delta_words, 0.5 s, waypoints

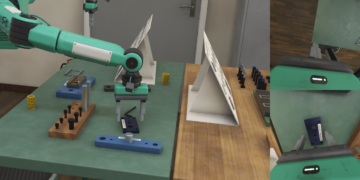R 11 547 1245, 1 100 0, -99 1 -12, 71. L -228 400 2200, 0 100 0, -14 0 -99, 0. Base. Camera 582, 2 34 94, 100 -5 0

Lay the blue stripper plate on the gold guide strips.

R down 20 away 1 tipleft 1 L tipaway 0 B500500500
